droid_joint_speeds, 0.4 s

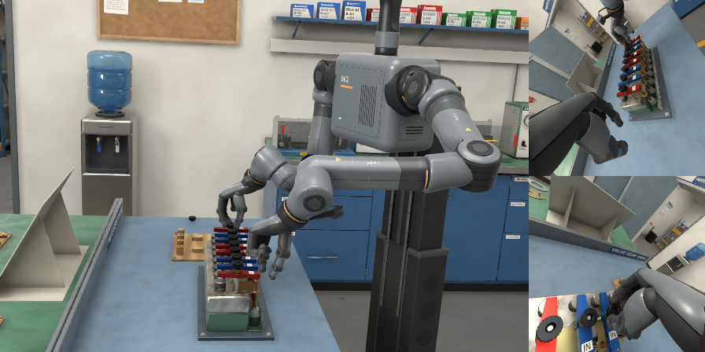R joints 1 6 -43 105 -33 -110 97, 433 -123 180, 1 0 -100, 45 -89 0, 17, tips 16 29 123, 25 63 124, 6 63 124, -13 42 57. L joints 15 65 -24 103 90 -58 -60, 538 300 217, 17 4 -98, -25 97 0, 13, tips 16 -26 123, 25 -67 125, 6 -43 74, -13 -40 67. Torso joints 891. Base. Camera 1129 1417 719, -44 -87 -23, -89 45 5

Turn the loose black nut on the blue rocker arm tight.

[0.01, -0.05, 0.03, -0.04, 0.00, -0.05, 0.05, 0.98, 0.000, 0.000, 0.000, 0.000, 0.000, 0.000, 0.000, 0.000, 0.000, 0.000, 0.000, 0.000, 0.00, 0.00, 0.00, -0.01, 0.01, 0.00, -0.01, 0.87, 0.000, 0.000, 0.000, 0.000, 0.000, 0.000, 0.000, 0.000, 0.000, 0.000, 0.000, 0.000, 0.000, 0.000, 0.000, 0.000]
